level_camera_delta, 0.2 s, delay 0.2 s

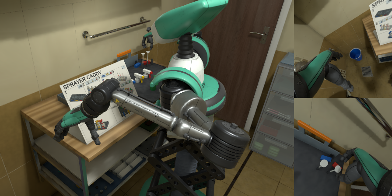R 32 630 1782, 1 100 -1, -70 1 71, 47, tips 15 16 124, 24 77 125, 6 78 125, -10 41 66, -22 40 59. L -190 515 595, 1 100 0, 96 -1 -27, 96, tips 15 12 123, 21 -106 124, 4 -106 125, -12 -107 122, -28 -104 102. Base. Camera 797, 2 52 86, 100 -4 0

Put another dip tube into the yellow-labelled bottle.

R501505499500500500494t500505500i500496500m500496500r500500500l500500499 L500500500
